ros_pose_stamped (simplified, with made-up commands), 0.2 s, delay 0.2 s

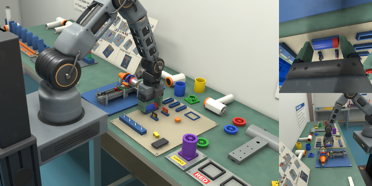R 463 -48 26, 0 0 -100, 99 -11 0, 78. Base. Camera -519 -899 787, 64 60 -48, 70 -72 4
pose: {position: {x: 0.4632, y: -0.0485, z: 0.0260}, orientation: {x: 0.743, y: 0.669, z: -0.002, w: 0.000}}
gripper: {position: 0.0777}
base: {forward: 0.0000, left: 0.0000, turn_left: 0.000}

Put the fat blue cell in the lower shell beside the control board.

pose: {position: {x: 0.4633, y: -0.0486, z: 0.0258}, orientation: {x: 0.744, y: 0.669, z: -0.002, w: 0.001}}
gripper: {position: 0.0727}
